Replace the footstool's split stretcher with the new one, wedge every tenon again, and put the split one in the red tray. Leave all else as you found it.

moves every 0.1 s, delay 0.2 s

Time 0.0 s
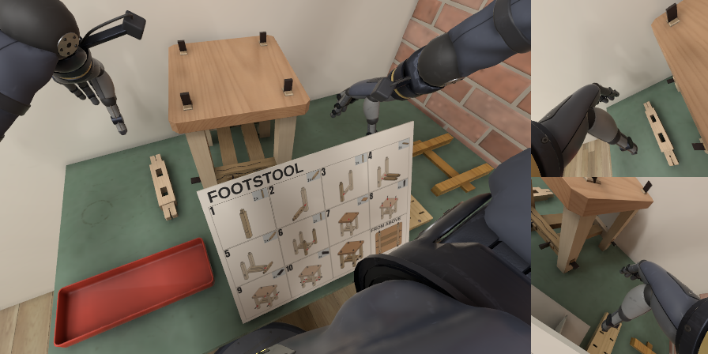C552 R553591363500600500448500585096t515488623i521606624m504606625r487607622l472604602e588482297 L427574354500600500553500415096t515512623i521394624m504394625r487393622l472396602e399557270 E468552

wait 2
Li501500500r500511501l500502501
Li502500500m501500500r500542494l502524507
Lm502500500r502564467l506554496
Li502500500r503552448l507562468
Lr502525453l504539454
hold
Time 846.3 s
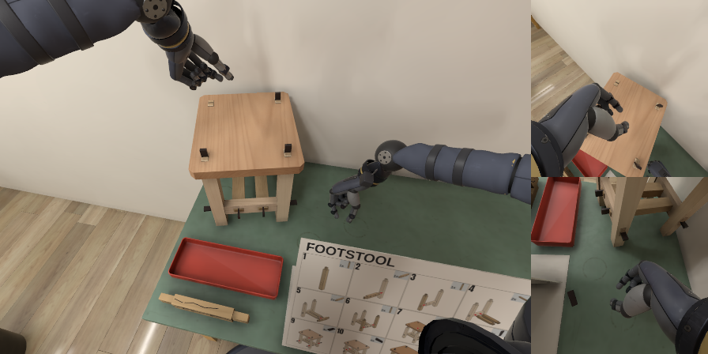C551 R558651342508589454425535555011t515528624i515565625m507543574r490540566l479539560e619564299 L480563375566572521567456440011t515472624i515435625m506456574r490460566l479461559e405528295 E489551

Re496485508
hold
hold
hold
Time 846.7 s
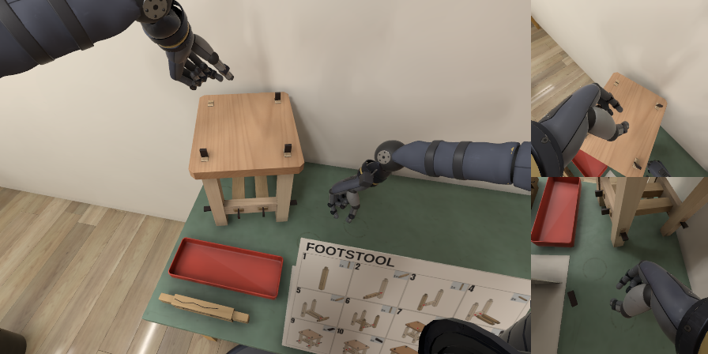C551 R557651342508589454425535555011t515528624i515565625m507543574r490540566l479539560e618558302 L480563375566572521567456440011t515472624i515435625m506456574r490460566l479461559e405528295 E489551

hold
R499505489500494503500t500504500i500495500
R498511477499488506500
R498514472498485507500i501495500e502507496
R497513472499485508500t500503500i501495500
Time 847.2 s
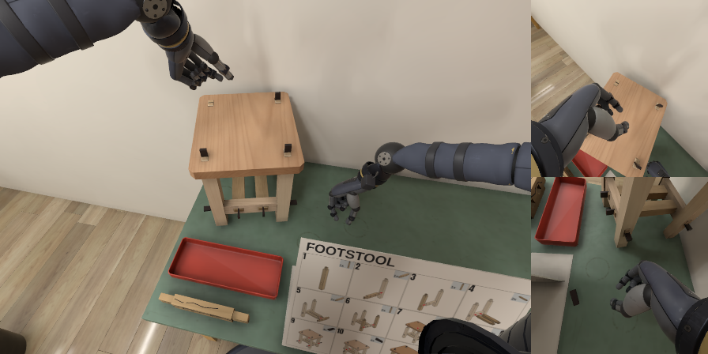C551 R557653339508589455420533551008t515530624i515563625m507543574r490540566l479539560e618558302 L480563375566572521567456440011t515472624i515435625m506456574r490460566l479461559e405528295 E489551

R497513473499486508500t500503500i501495500
R497513473498486507500t500503500i500495500
R497513473498486507500t500503500i500495500
R497513473499486507500t500504500i501495500
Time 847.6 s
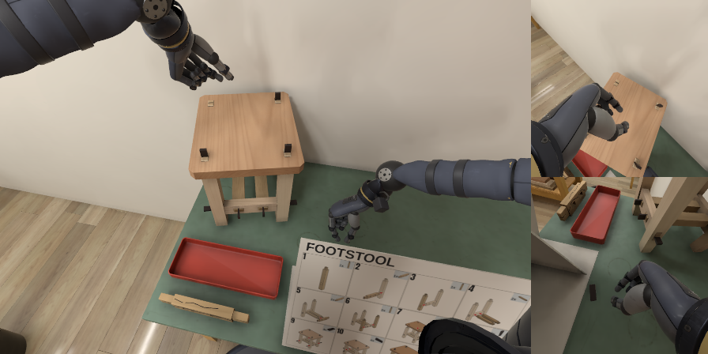C551 R556659327508589455408524532001t515534624i516557626m506543574r490540566l479539560e619562300 L480563375566572521567456440011t515472624i515435625m506456574r490460566l479461559e405528295 E489551

R498513477499489506500i501496500
R498512483499493504500t500504500
R499511488t500504500
R499510491
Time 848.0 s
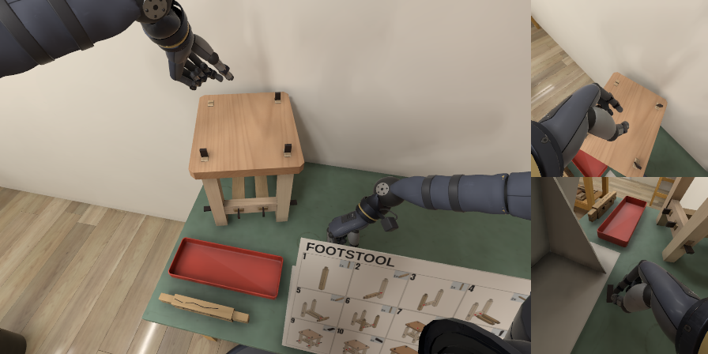C551 R555664317508589454402516514000t515538624i517552626m506543574r490540566l479539560e619567298 L480563375566572521567456440011t515472624i515435625m506456574r490460566l479461559e405528295 E489551

R500506495t500503500i500498499
R500502498t500504499i501493498l500500499
Ri501494498m500500498r500500498l500500497
Rm500500497r500500497
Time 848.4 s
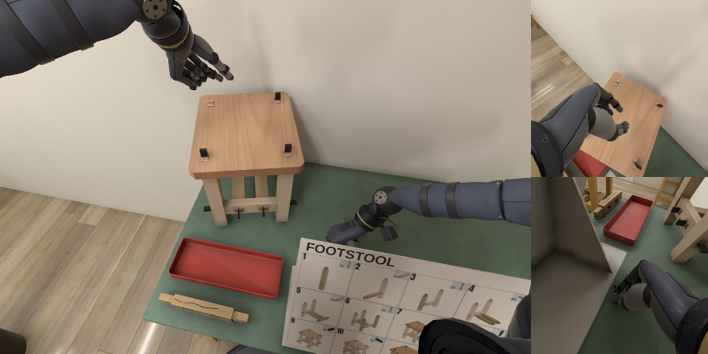C551 R554667314508589454402515513000t515540625i517552626m506543574r490540566l479539560e619569298 L480563375566572521567456440011t515472624i515435625m506456574r490460566l479461559e405528295 E489551

R500500500t500504498m500500497r500500497
R499502501t500504499i499500500r500501498
R499503501m500500501r500501500l501500500
R499503501t500505499i500499500r500500501l501500501
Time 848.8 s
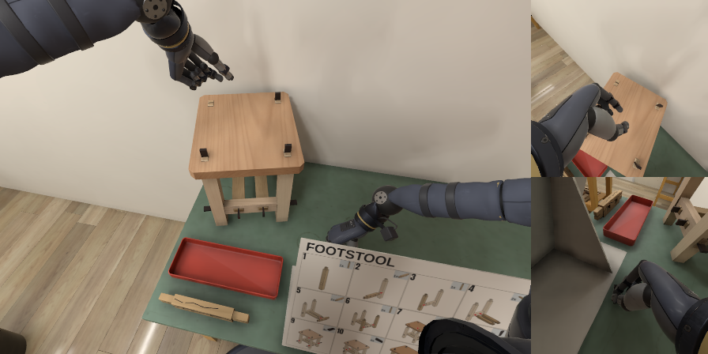C551 R554668314508589454402515513000t515538625i518549625m506543571r490540563l478539557e619569298 L480563375566572521567456440011t515472624i515435625m506456574r490460566l479461559e405528295 E489551

R499501501t501506498i501496498m500501500r499500500l501500500
Rm500500498r500500499l500500499
R499501500m500500497r500501498l500501498
hold
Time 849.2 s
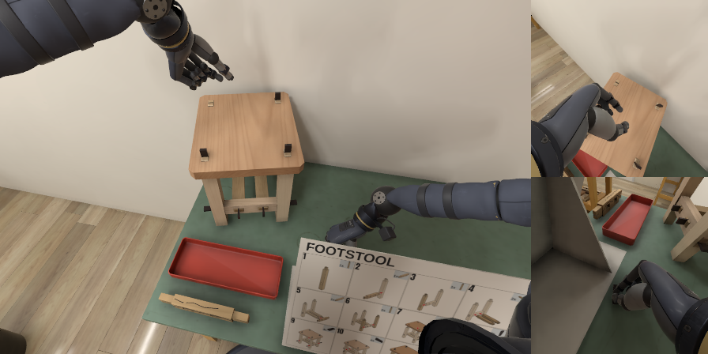C551 R554668314508589454402515513000t515540624i517551625m506544571r490541563l479539557e618570298 L480563375566572521567456440011t515472624i515435625m506456574r490460566l479461559e405528295 E489551

R500501501r500500499
R501501504m500500499r500500499l500500499
R501501507
R500501509t500504498i500497499
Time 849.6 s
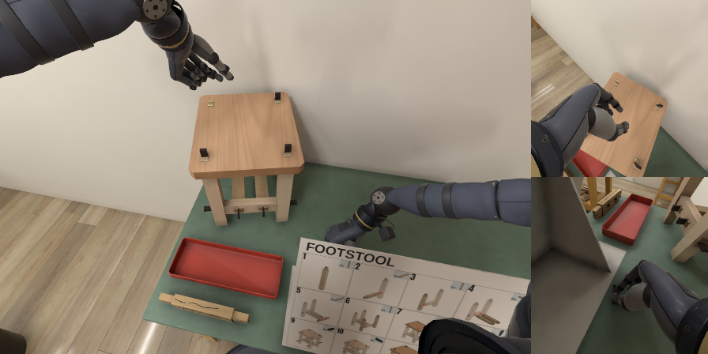C551 R554669315508588454402515513000t515540624i517551625m506543569r490541561l479540556e618570299 L480563375566572521567456440011t515472624i515435625m506456574r490460566l479461559e405528296 E489551

R500501510
R501500512i501497499
R501500513
R501501515
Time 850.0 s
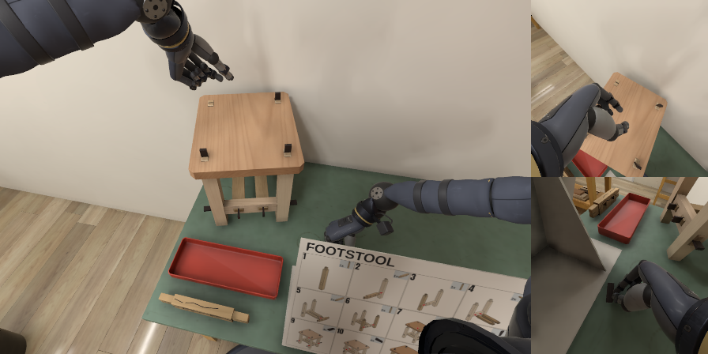C551 R554669318508589454402515513000t515540624i517552625m507543568r490541561l478540555e616571300 L480563375566572521567456440011t515472624i515435625m506456574r490460566l479461559e405528295 E489551

R501501517
R501501519
R501502519
R501502518
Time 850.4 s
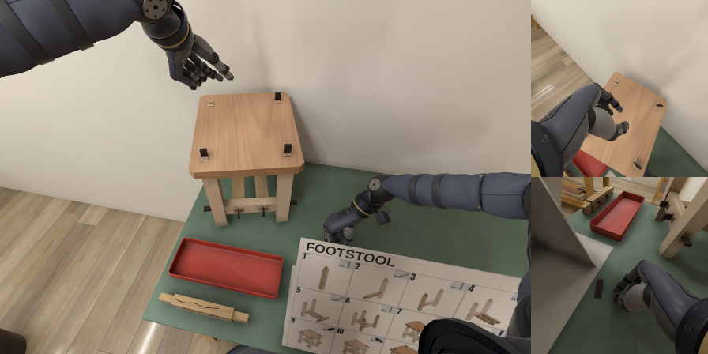C551 R555669325508588454402515513000t515540623i518552625m507543568r490541561l478540555e614572302 L480563375566572521567456440011t515472624i515435625m506456574r490460566l479461559e405528295 E489551

R501501518t500503499
R502502518
R501502519
R502502519
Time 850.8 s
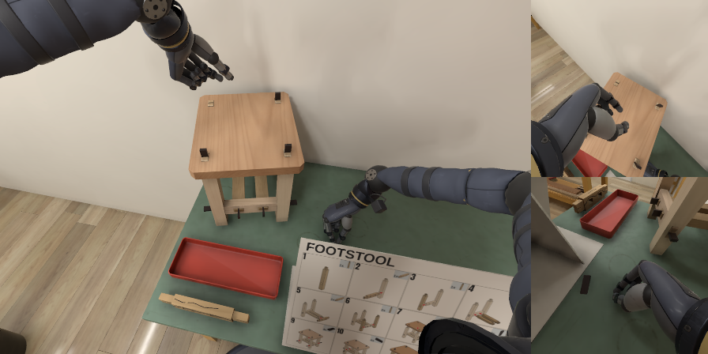C551 R555670333508588454402515513000t515540624i518551625m507543568r490541561l478540555e610574305 L480563375566572521567456440011t515472624i515435625m506456574r490460566l479461559e405528296 E489551

R502501518i500498500
R502502518
R501502519
R502502519i500499499
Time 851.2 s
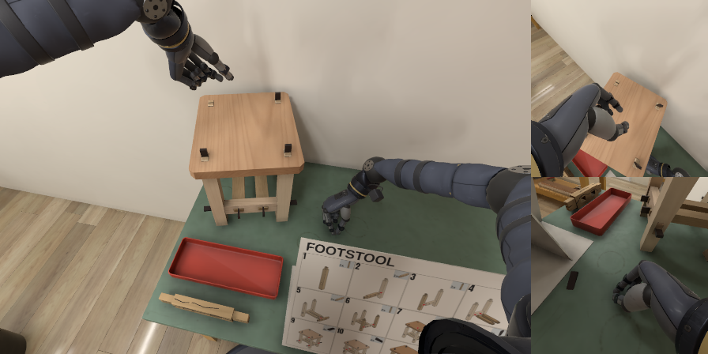C551 R556670341508588454402515513000t515540624i518551625m507543568r490541561l478540555e605577308 L480563375566572521567456440011t515472624i515435625m506456574r490460566l479461559e405528296 E489551

R502502519
R502502519
R502502519t500503499
R502502519t501506498i501496499
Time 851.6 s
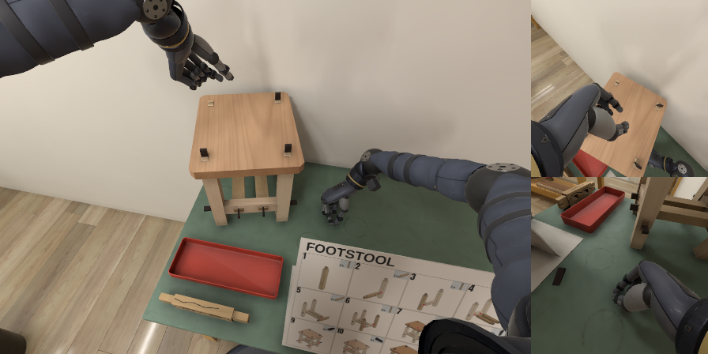C551 R556670349508588454402515513000t514539624i518550625m507543568r490541561l478540555e599579311 L480563375566572521567456440011t515472624i515435625m506456574r490460566l479461559e405528296 E489551

R501502518t501512496i501491497m500501499r500500499
R501502518t502515495i502487495m500500497r500501498l500501498
R502502518t502515495r500501497
R501501511m500500497l501501498
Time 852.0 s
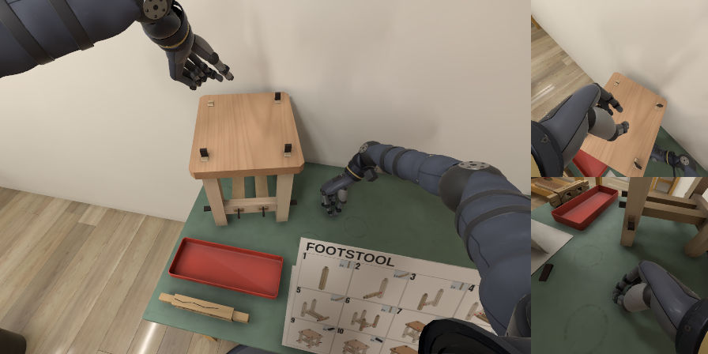C551 R557670357507588454402515513000t514540623i518550625m506544568r490541560l478540555e591582315 L480563375566572521567456440011t515472624i515435625m506456574r490460566l479461559e405528296 E489551

R500501504m500501498r500501497l500501498
Ri496488495m500501498
Rt500513496m500501498r499501498
R500500498
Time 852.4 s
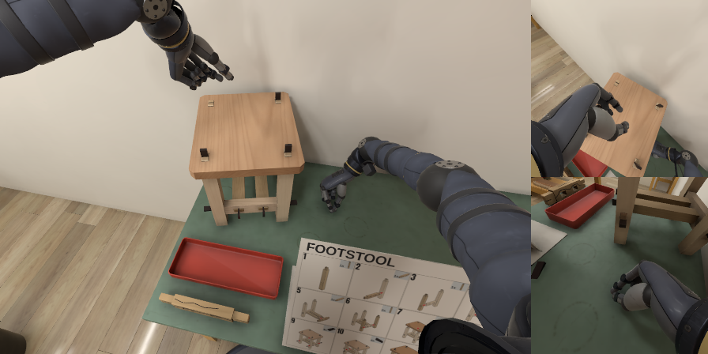C551 R557670361508588454402515513000t516542623i524549625m507544564r490542557l478542552e583584317 L480563375566572521567456440011t515472624i515435625m506456574r490460566l479461559e406528295 E489551

R500494491t500509497i495491496m500500502r500499502l501499501
R500487482t500499499i494501499m500499506r500499504l501499503
R500486472t501493501i495509501m500498509r500497507l501498504
R499490464t502493500i499509500m500499508r500498507l501498506e542482482
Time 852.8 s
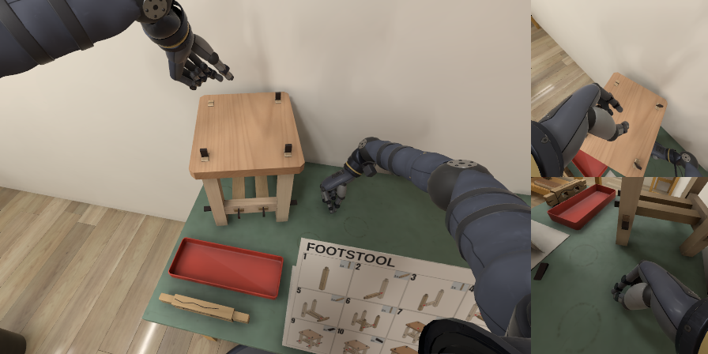C551 R557669358508588454402516513000t513543624i520550625m507545564r490542557l478541552e587582316 L480563375566572521567456440011t515472624i515435625m506456574r490460566l479461559e406528295 E489551

R498495459i499507501m500500506e536485481
R497497459i499503500r500501503l500499504e531488481
R498498459r500500502e527490481
R498498460r500500501e524491481
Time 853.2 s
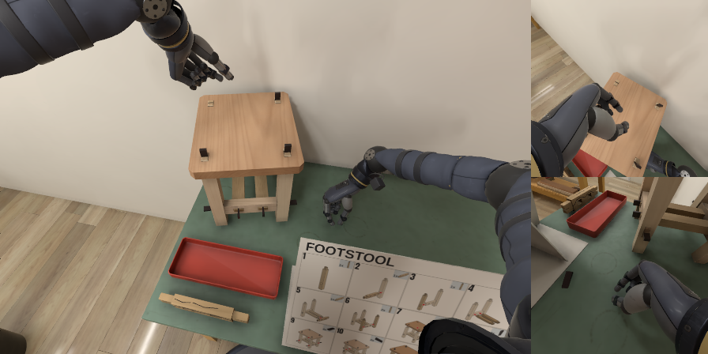C551 R556665343508589455402516513001t514535624i517559626m507543574r490540565l479539558e604575309 L480563375566572521567456440011t515472624i515435625m506456574r490460566l479461559e405528296 E489551

R499498459500500500500t501501501i500499500e521491482
R499498459
R498501466
R498505473
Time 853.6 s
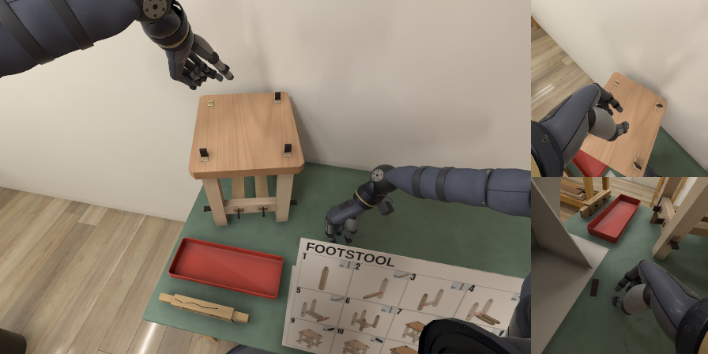C551 R556664326508589455402516513001t515535624i516558626m507544574r490540566l479539560e615571301 L480563375566572521567456440011t515472624i515435625m506456574r490460566l479461559e405528295 E489551

R499508480
R499509486
R500506492
R500502497
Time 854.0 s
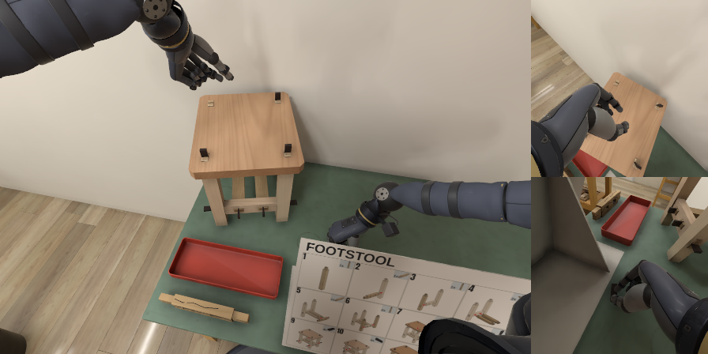C551 R555667314508589455402516513000t515536625i516558626m507544574r490540566l479539560e620570296 L480563375566572521567456440011t515472624i515435625m506456574r490460566l479461559e405528295 E489551

hold
hold
R500502500
R500503501
R500504501
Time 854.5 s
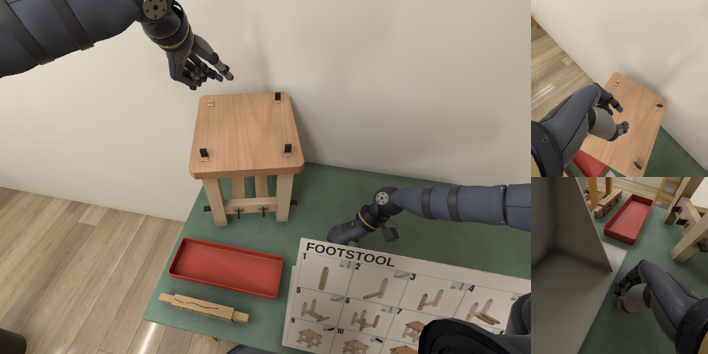C551 R555668314508589455402516513000t515536625i516558626m507544574r490540566l479539560e620571296 L480563375566572521567456440011t515472624i515435625m506456574r490460566l479461559e405528295 E489551

R500504501
Ri499502500
hold
Ri499504501
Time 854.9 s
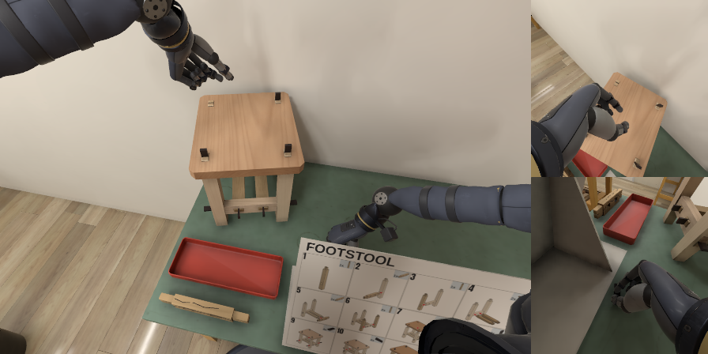C551 R555669314508589455402515513000t515536625i517555625m507544574r490540566l479539560e619571296 L480563375566572521567456440011t515472624i515435625m506456574r490460566l479461559e406528296 E489551

Ri499505502
Ri499506502
hold
Ri498507502
R501502501
R501502504i498508502
R501503507
R501503511i498509502
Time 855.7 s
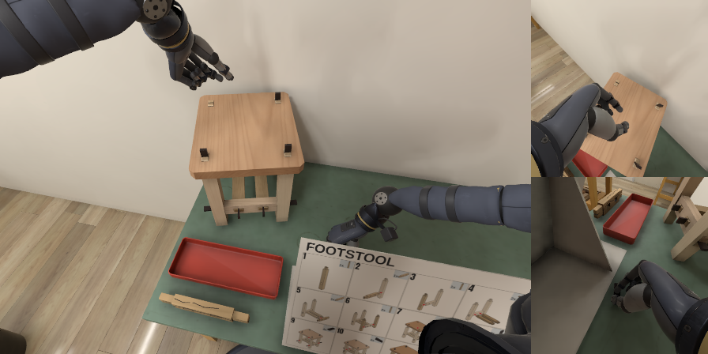C551 R555668314508589454402515513000t515536625i516555625m507544574r490540566l479539560e619571296 L480563375566572521567456440011t515472624i515435625m506456574r490460566l479461559e405528296 E489551

R501503513
R501502513i499507501
R501501514i500501500
R501501515501500500500i500500499e494500507
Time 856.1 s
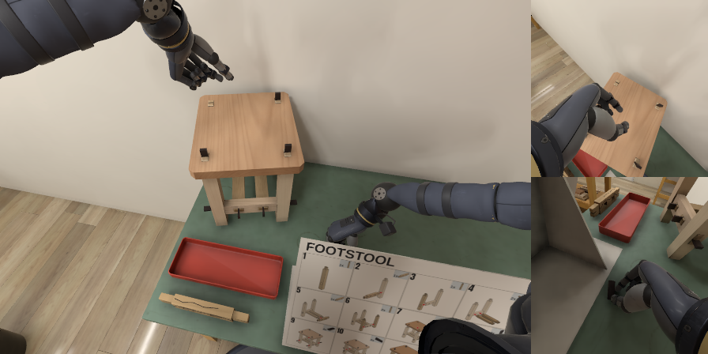C551 R555669318508589454402515513001t515536625i515561627m507544574r490540566l479539560e618572297 L480563375566572521567456440011t515472624i515435625m506456574r490460566l479461559e405528296 E489551

R501501512
Ri500499500
Ri500499500
Ri500499500
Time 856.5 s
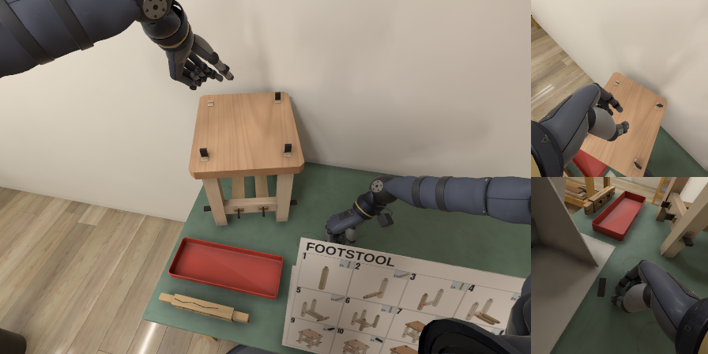C551 R556669324508589455402515513001t515536625i516560626m507544574r490540566l479539560e615573300 L480563375566572521567456440011t515472624i515435625m506456574r490460566l479461559e405528296 E489551

Ri500499500
hold
R501498500i500499500
R503490500501499500500
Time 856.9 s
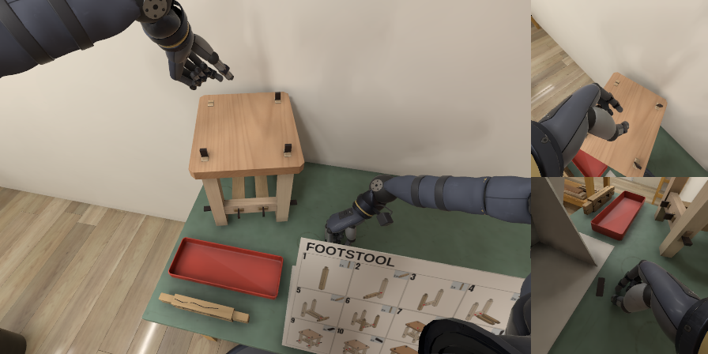C551 R556669324508589455402515513000t515536625i516559626m507544574r490540566l479539560e615573300 L480563375566572521567456440011t515472624i515435625m506456574r490460566l479461559e405528296 E489551

R506482500502497501500
R515482501506493503500
R524487502509490505500
R528491502510488506500
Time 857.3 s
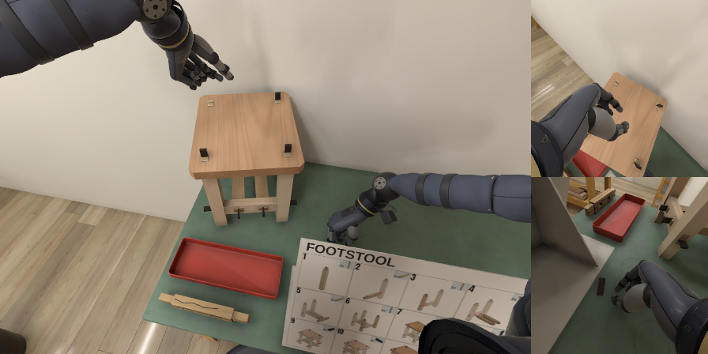C551 R557665324508590457402515511000t515536625i516558626m507544574r490540566l479539560e617571299 L480563375566572521567456440011t515472624i515435625m506456574r490460566l479461559e405528295 E489551

R527493501510489506500
R517495501506493504500
R506498500
hold
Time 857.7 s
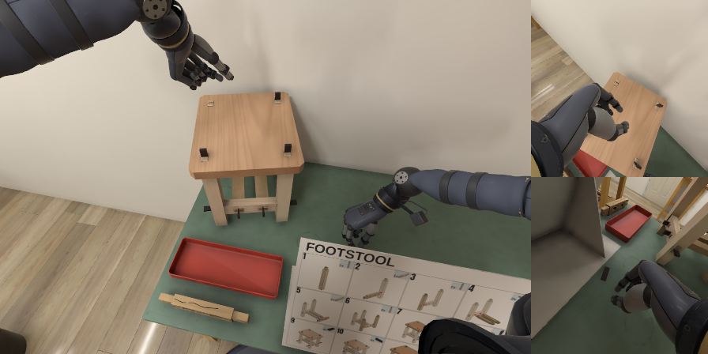C551 R568661325507596471400506497000t515536625i516558626m507544574r490540566l479539560e624567292 L480563375566572521567456440011t515472624i515435625m506456574r490460566l479461559e405528295 E489551

hold
Ri500501500
Rt514506499i499514502m499499504r500500501
Rt537521491i499541499m498509530r500500517l500499504
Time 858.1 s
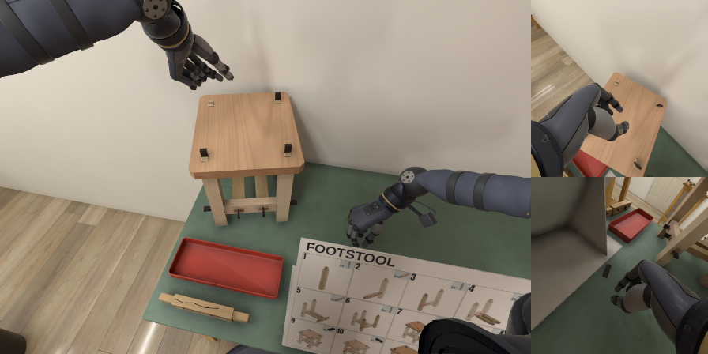C551 R569660325506596473400505495000t515536625i516558626m507544574r490540566l479539560e624566291 L480563375566572521567456440011t515472624i515435625m506456574r490460566l479461559e406528295 E489551

Rt547537476i506566486m496551551r496527548l497508529
Rt535549462i509568472m497596532r493579547l487543544
Rt506551457i509545473m500596500r493598517l479574527
Rt493535469i507521482r496576488l482574498
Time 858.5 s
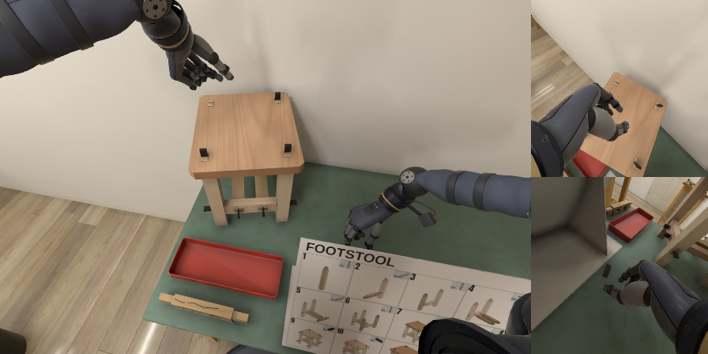C551 R569661326506596473400505495007t550553618i515596625m505553606r490540587l480538568e624566291 L480563375566572521567456440011t515472624i515435625m506456574r490460566l479461559e405528295 E489551

Rt492515486i504504496m502520486l493537490
Rt496502500i503496504m501500500r500510492l500511493
Rt497492510i502486513m500451520r501479513l502493505
Rt490485516i502480516m500403500r505423512l508459511
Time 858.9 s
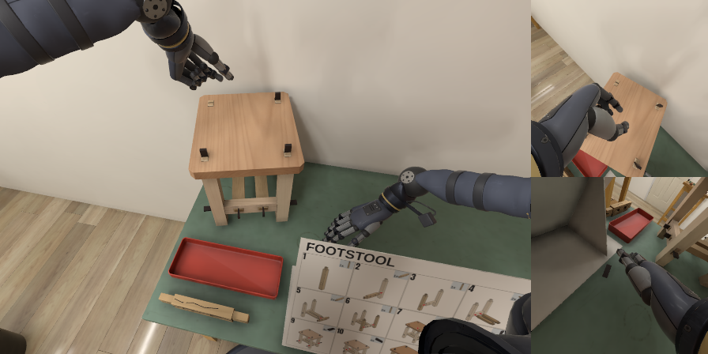C551 R569660326506596473400505495027t559603574i526641599m504648607r482639604l459615592e624566291 L480563375566572521567456440011t515472624i515435625m506456574r490460566l479461559e405528295 E489551

Rt480480517i502477516m501403459r507399474l516426489
Rt477484511i501485509m502440442r506425441l516433461
Rt484490506i500491505l515464453
Rt493496500i500494502m500498486l506494470
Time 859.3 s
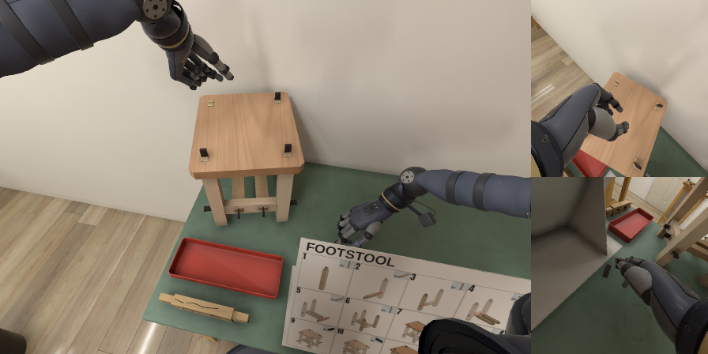C551 R569661326506596473400505495000t549589590i529621616m504555609r487566615l464572604e624566291 L480563375566572521567456440011t515472624i515435625m506456574r490460566l479461559e405528295 E489551

Rt499497500i500496502m500500493l500501489
R500501498m500501495r500500498l500501497
R500504491l500501498
R500508484t499499500
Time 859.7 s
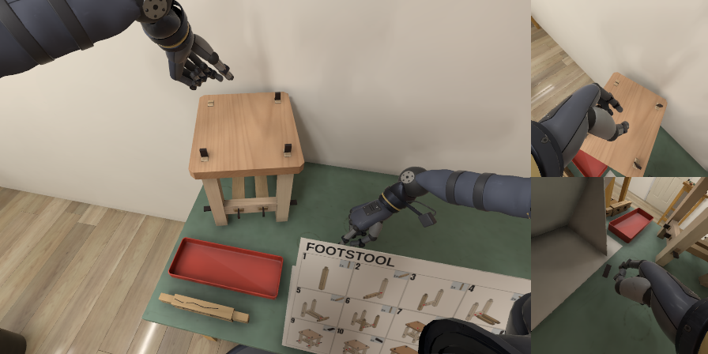C551 R569660326506596473400505495000t533580594i529611621m506539567r490537560l478537556e624566291 L480563375566572521567456440011t515472624i515435625m506456574r490460566l479461559e405528295 E489551

R500510480
R500511479
R500512485e501500498
R500512492
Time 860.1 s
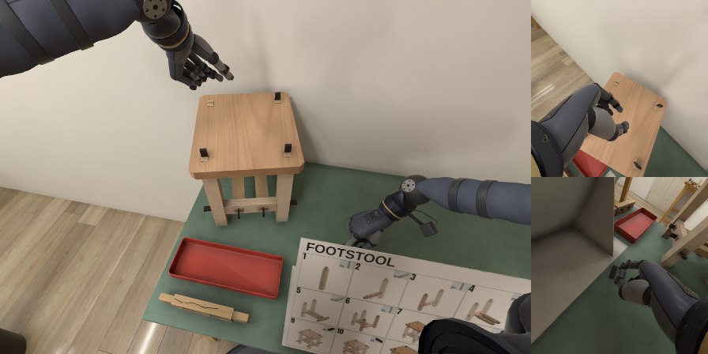C551 R569663320506596473400505495000t533578595i529610622m506540564r490537559l478538554e626567289 L480563375566572521567456440011t515472624i515435625m506456574r490460566l479461559e405528295 E489551

R499510498
R499509499
R500506500
R501504500
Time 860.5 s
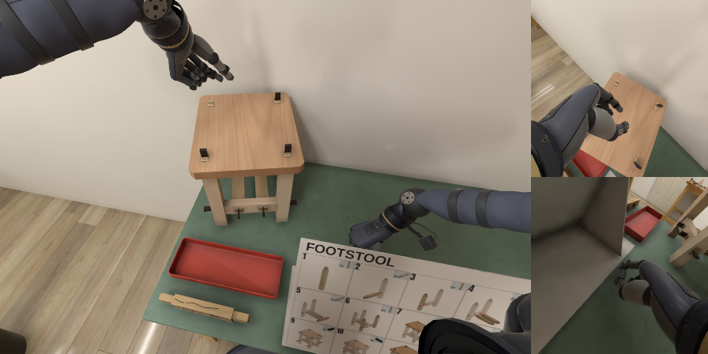C551 R569668316506596473400505495000t532578594i529610622m506540564r490537559l478538554e625568289 L480563375566572521567456440011t515472624i515435625m506456574r490460566l479461559e405528295 E489551

R500502499
hold
hold
hold
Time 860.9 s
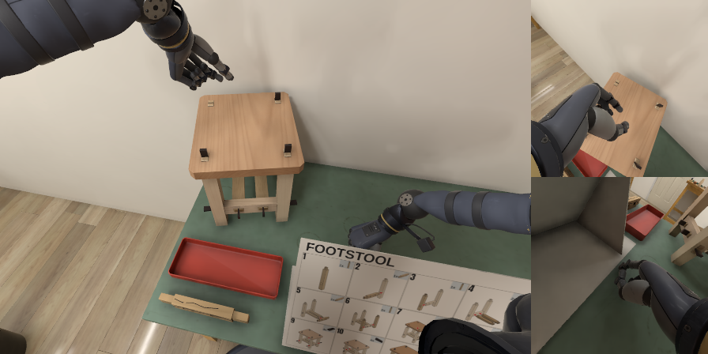C551 R569670316506596473400505495000t532578594i529610621m506540564r490537559l478538554e625569289 L480563375566572521567456440011t515472624i515435625m506456574r490460566l479461559e405528296 E489551

hold
R500501504
R500501507
R500501510i498500500
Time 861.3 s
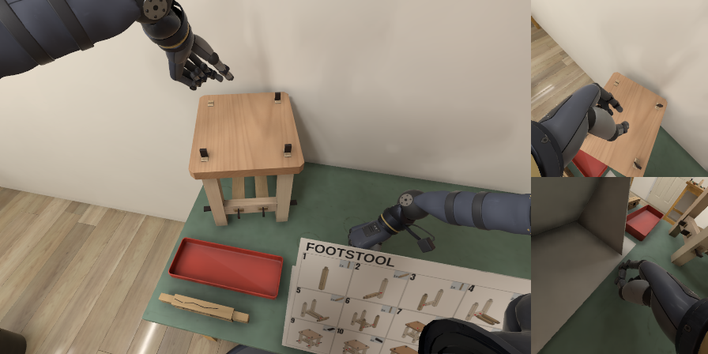C551 R569670316506596473400504495000t532578594i529610622m506540564r490537559l478538554e625569289 L480563375566572521567456440011t515472624i515435625m506456574r490460566l479461559e405528295 E489551

R501501510
R501501510i498499500
R501501509
R501501509i499498500
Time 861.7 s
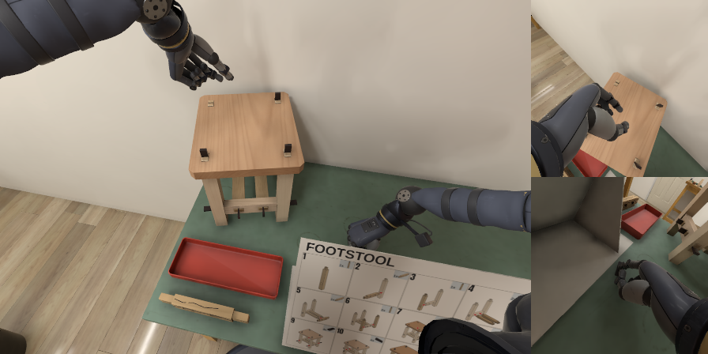C551 R569670319506596473400504495000t532578594i529611621m506540564r490537559l478538554e623570291 L480563375566572521567456440011t515472624i515435625m506456574r490460566l479461559e405528296 E489551

R501500509
R500500509i501500500
R500500509i501501500
R500500506
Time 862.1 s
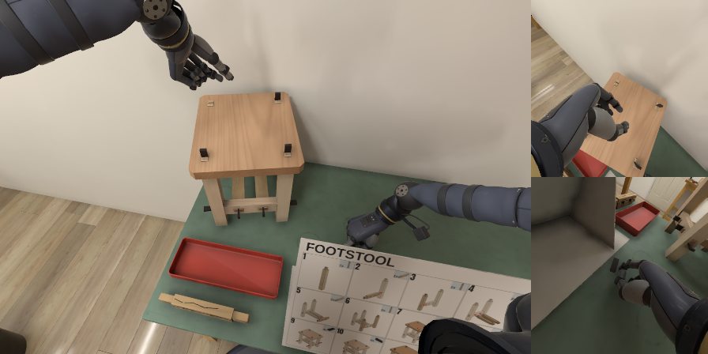C551 R570671323506596473400505495000t532578594i528609621m506540564r490537559l478538554e622571292 L480563375566572521567456440011t515472624i515435625m506456574r490460566l479461559e405528295 E489551

hold
hold
hold
R501492495
